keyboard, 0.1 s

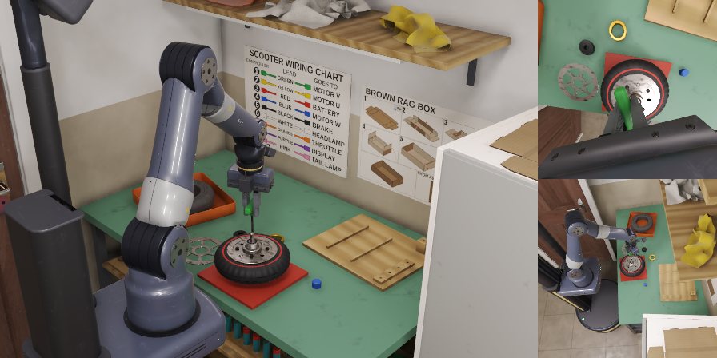R -53 880 1543, 0 100 0, 95 0 -32, 15. Base. Camera 1060, 0 45 89, 100 1 0

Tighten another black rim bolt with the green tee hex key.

> e12 x15
